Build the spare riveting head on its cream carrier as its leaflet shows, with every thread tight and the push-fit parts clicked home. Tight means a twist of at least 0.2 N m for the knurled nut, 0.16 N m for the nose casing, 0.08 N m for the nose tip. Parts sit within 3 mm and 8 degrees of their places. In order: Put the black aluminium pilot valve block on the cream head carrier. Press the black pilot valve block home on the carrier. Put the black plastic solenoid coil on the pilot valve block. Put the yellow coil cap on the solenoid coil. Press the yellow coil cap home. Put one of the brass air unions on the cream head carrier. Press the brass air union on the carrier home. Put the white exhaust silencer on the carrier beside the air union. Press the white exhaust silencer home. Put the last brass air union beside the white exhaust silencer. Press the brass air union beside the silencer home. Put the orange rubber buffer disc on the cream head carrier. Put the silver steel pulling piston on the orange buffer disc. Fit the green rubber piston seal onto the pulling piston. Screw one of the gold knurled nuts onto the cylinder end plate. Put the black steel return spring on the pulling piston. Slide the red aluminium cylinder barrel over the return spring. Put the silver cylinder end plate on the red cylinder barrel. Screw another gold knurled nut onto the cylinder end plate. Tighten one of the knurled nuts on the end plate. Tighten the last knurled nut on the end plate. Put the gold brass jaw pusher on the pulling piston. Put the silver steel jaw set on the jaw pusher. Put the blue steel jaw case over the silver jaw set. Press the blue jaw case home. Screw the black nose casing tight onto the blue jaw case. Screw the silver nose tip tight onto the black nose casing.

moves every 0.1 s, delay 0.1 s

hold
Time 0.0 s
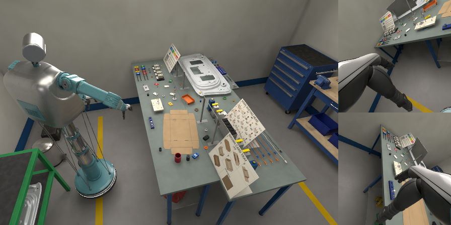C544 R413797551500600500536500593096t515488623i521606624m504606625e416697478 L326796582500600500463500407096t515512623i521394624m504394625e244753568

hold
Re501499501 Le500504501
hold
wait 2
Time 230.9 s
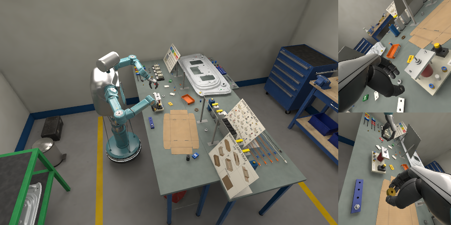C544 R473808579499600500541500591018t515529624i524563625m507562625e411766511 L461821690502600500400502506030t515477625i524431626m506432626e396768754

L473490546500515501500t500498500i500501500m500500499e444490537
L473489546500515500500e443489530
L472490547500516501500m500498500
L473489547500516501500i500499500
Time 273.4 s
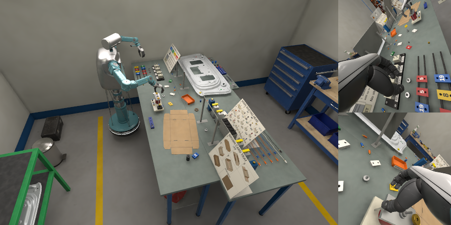C544 R480834681499600500600501509044t519518624i524577626m506576625e403774629 L414809853501600499420501561028t515475625i524432626m506432625e326763883

R513500495t498505500
R509500491t497502500
R503500490t497497501
R497500488t498496501
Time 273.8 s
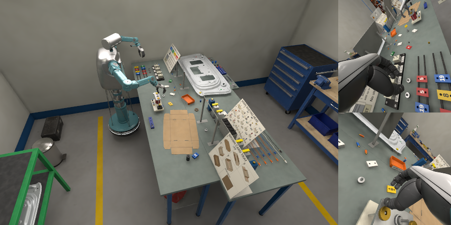C544 R484834678499600500600501509040t517522624i524576626m506576625e404774630 L414809853501600499420501561028t515475625i524432626m506432625e326763883

R490500489t498496500
R484501491t498494500
R483501495t498490501
R484502501t500487502
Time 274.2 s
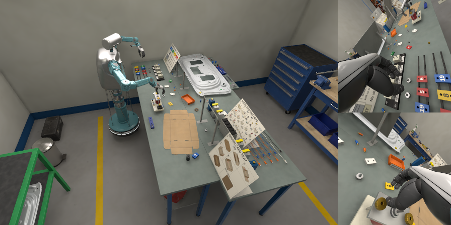C544 R480834674500600500600500509036t513525623i524577626m506576625e400772626 L415809853501600499420501561028t515475625i524432626m506432625e327763883

R489502508t502486502
R494501511t504490501
R498500513t505495500
R502500513t504500500
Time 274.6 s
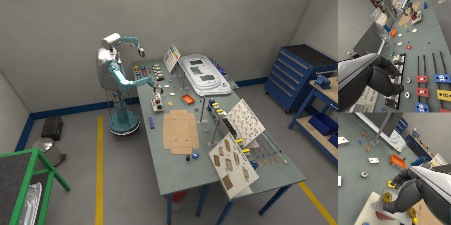C544 R477834677499600500600501509052t514509625i524577626m506576625e399772626 L414809853501600499420501561028t515475625i524432626m506432625e326763883

R506500512t504503500
R509500508t502505500e510502507
R513500504t501507500e509500506
R515501499t499508499
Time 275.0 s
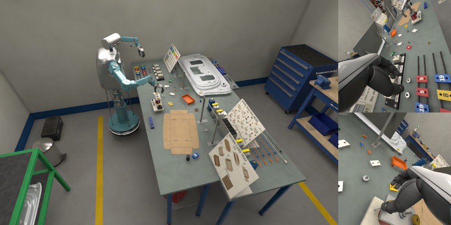C544 R480834681499600500600501509051t519510625i524577626m506576625e403773629 L414809853501600499420501561028t515475625i524432626m506432625e326762883

R514501495t497508499
R510500490t496508499
R503500487t495505500
R496500487t496502500
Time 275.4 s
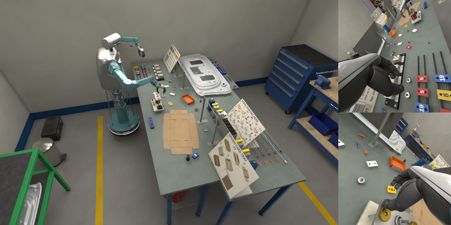C544 R485834678499600500600501509040t517521624i524577626m506576625e404774630 L414809853501600499420501561028t515475625i524432626m506432625e326762883

R489501489
R485501492t497497500
R486501494t498493501
Rt500489502
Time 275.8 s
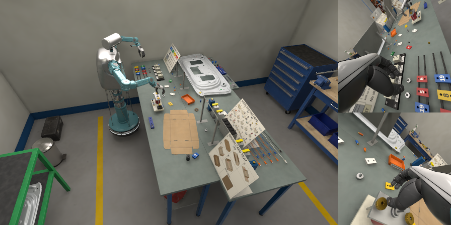C544 R480834674500600500600500509035t512526623i524577626m506576625e400772626 L415809853501600499420501561028t515475625i524432626m506432625e327762883

R496501501t502488502
Rt503490501
Rt504492500
Rt505494500
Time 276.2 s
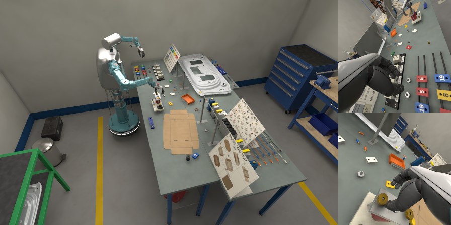C544 R480834674499600500600501509046t512516624i524577626m506576625e399771626 L414809853501600499420501561028t515475625i524432626m506432625e326762883

Rt505497500
R498500502t505499500
R496500504t505501500
R494500506t505502501
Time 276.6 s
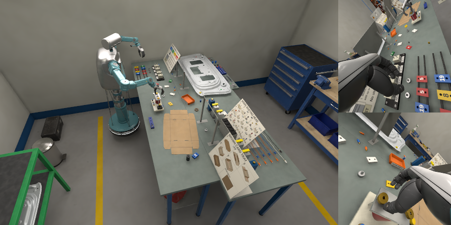C544 R478834674499600500600501509049t514512624i524577626m506576625e399771626 L414809853501600499420501561028t515475625i524432626m506432625e326762883

R494500508t505504501
R497500511t504505500
R501500513t504506500
R505499514
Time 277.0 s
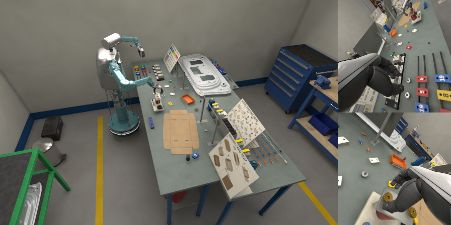C544 R477835677499600499600501509050t515512625i524577626m506576625e400772626 L414809853501600499420501561028t515475625i524432626m506432625e326762883

R509499512t504508500
R512499508t502510499
R515500503t500511499
R516500497t498509499
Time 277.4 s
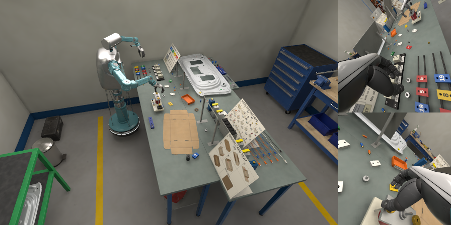C544 R481834681499600500600501509042t520519624i524577626m506576625e404774629 L414809853501600499420501561028t515475625i524432626m506432625e326762883

R512500493t497504499
R508500491t497499500
R507500490t497496500
R506501489t498495501
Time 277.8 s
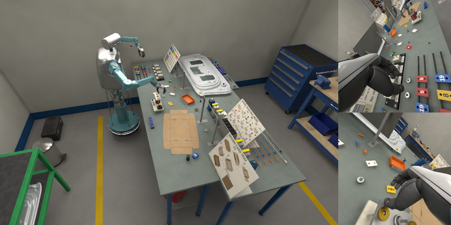C544 R485834677499600500600501509041t516521624i524577626m506576625e405774630 L414809853501600499420501561028t515475625i524432626m506432625e326762883

R496500485
R483500483
R474500489
R474500500
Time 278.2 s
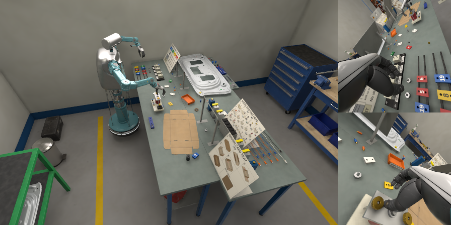C544 R480834672500600500600500509044t515517625i524577626m506576625e399771626 L414809853501600499420501561028t515475625i524432626m506432625e326762883

R480500512
R487500518
R494500513
hold
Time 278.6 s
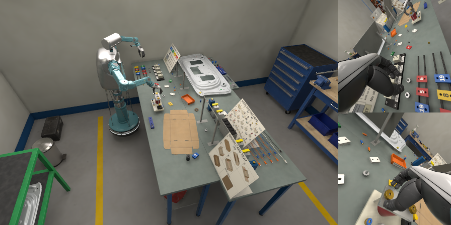C544 R474834677500600500600500509044t515517625i524577626m506576625e397771625 L414809853501600499420501561028t515475625i524432626m506432625e326762883

hold
R500500500
hold
R499500500t500505500i500496500m500497500
R497500500t500506500i500495500m500495500
R495501499500496500500t500506500i500495500
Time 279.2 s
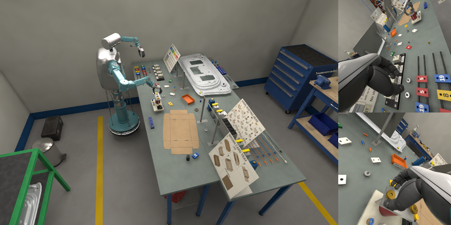C544 R473834677499600500600501510036t515522625i524573626m506572625e397771625 L414809853501600499420501561028t515475625i524432626m506432625e326762883

R496501499500482500500t500504499i500498500m500499500
R498501500500468501500t501513497i499494499m500495499
R500500500501463500500t500504499i500498500m500498500
R501499500501463500500t500497500
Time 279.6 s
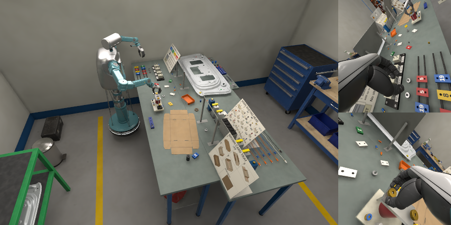C544 R472835677499600500589501545024t516529623i523568625m506569625e395770623 L414809853501600499420501561028t515475625i524432626m506432625e326762883

R501499499500463500500t499494501
R501500500500463500500t499497501i500499500m500499500
R500499501501474499500t500503501i500495500m500496500
R500500501501488500500i500495500
